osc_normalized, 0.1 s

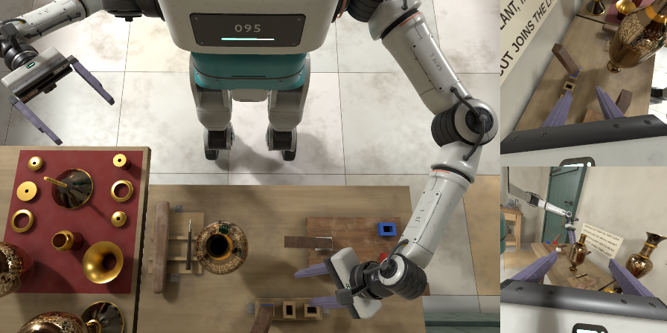R 265 -357 316, 67 73 -10, 74 -66 15, 128. L 620 144 162, 15 -50 -86, -88 -45 11, 60. Base. Camera 552 12 1007, -25 -1 -97, -1 100 0

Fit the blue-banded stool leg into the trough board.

[0.000, 0.000, 0.000, 0.000, 0.000, 0.000, -1.00, 0.071, -0.099, -0.006, 0.077, -0.025, 0.161, 0.07, 0.000, 0.000, 0.000]
